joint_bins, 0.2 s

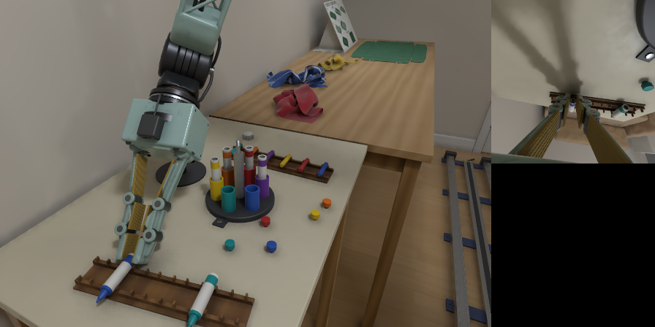R joints 4 60 92 55 57 33, 833 175 33, -12 70 -71, -99 -17 0, 16. Torso joints 147. Camera 497 432 407, 40 -77 -50, -89 -45 -2

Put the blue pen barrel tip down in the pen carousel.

128 121 132 124 125 134 11 128
